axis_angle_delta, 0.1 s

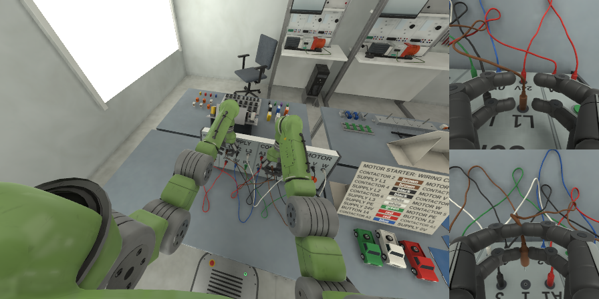R 520 -104 1052, -21 0 -98, 0 100 0, 0, tips 18 -7 128, 18 4 128, -18 11 131, -18 -11 131. L 590 140 1036, -19 1 -98, -2 100 1, 20, tips 18 18 131, 18 -18 131, -18 -18 130, -18 18 130. Base. Head 14 50. Camera 109 19 1668, 62 16 -77, 25 -97 0

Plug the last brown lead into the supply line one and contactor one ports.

right position: 3.3 -0.1 -1.7; thumb: 0.0 0.6 -0.3; index: 0.0 -1.0 -0.6; middle: 0.0 -1.6 -0.9; ring: 0.0 1.6 -0.9
left position: -4.3 0.0 1.7; rotation: -0.17 0.81 -0.57 0.9; thumb: 0.0 0.0 0.0; index: 0.0 -0.1 0.0; middle: 0.0 0.0 0.0; ring: 0.0 0.0 0.0
base: 0.0 0.0 0.0
